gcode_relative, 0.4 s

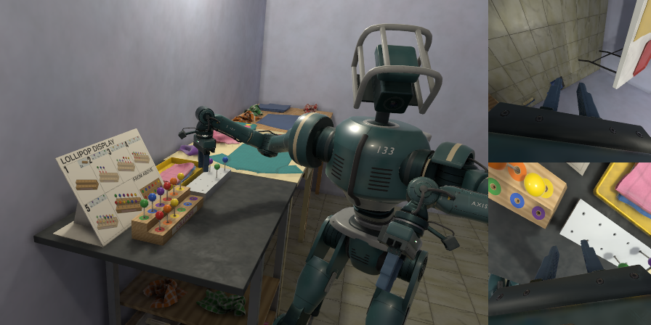R 146 -624 137, 0 1 -100, -36 -93 0, 40. L 409 217 182, 57 0 -82, 82 1 57, 28. Base. Camera 1122 424 659, -72 -62 -33, -67 74 7

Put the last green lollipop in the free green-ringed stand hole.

T1 G91 G1 X-78.5 Y-36.4 Z-0.1
